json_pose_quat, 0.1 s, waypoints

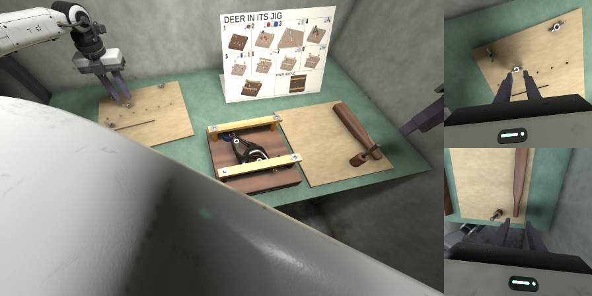R 630 -298 163, 0 0 -100, 61 -79 0, 44. L 406 601 73, 0 -1 -100, 58 -81 1, 31. Base. Head 28 59. Camera 130 32 541, 46 24 -86, 46 -89 0
{"right": {"position": [0.630, -0.298, 0.163], "rotation": [0.002, 0.946, 0.324, -0.002], "gripper": 0.044}, "left": {"position": [0.406, 0.601, 0.073], "rotation": [0.004, 0.953, 0.304, -0.002], "gripper": 0.031}, "base": [0.000, 0.000, 0.000], "head": [0.483, 1.030]}

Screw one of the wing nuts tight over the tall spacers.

{"right": {"position": [0.630, -0.297, 0.163]}, "left": {"position": [0.408, 0.607, 0.057], "rotation": [0.000, 0.952, 0.307, 0.001]}}
